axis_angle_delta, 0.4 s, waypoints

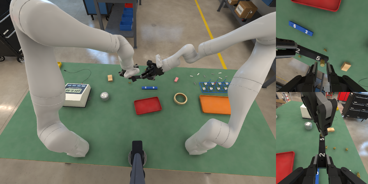R 495 -59 145, 8 76 -65, 99 -2 11, 19. L 494 44 161, 34 -4 -94, -38 91 -18, 24. Camera -89 -1 814, 55 -1 -83, -2 -100 0

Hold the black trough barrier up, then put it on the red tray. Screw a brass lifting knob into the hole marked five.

right position: 0.0 0.0 0.0; rotation: 0.99 0.02 0.16 0.1; gripper: 0.0
left position: 0.2 0.0 -0.7; rotation: -0.35 0.71 0.62 20.8
